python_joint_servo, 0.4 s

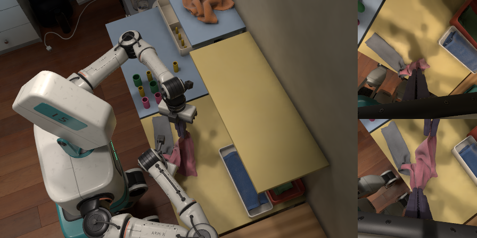R joints 97 35 -92 141 84 -80 62, 291 -66 133, 16 16 -97, 72 -70 0, 3. L joints 91 27 -77 107 -82 93 -53, 395 35 189, -3 -17 -98, 72 -69 10, 2. Torso joints 303. Base. Camera 267 -600 1515, 9 46 -88, 93 -35 -9
right.servo_j([1.701, 0.604, -1.608, 2.461, 1.467, -1.403, 1.076])
right.gripper.move(0.003)
left.servo_j([1.589, 0.471, -1.346, 1.867, -1.432, 1.623, -0.931])
left.gripper.move(0.002)
torso.move(0.303)
base.move(0.000, 0.000, 0.000)

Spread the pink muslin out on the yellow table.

right.servo_j([1.726, 0.597, -1.607, 2.446, 1.498, -1.387, 1.026])
right.gripper.move(0.004)
left.servo_j([1.600, 0.511, -1.328, 1.886, -1.406, 1.638, -0.903])
left.gripper.move(0.005)
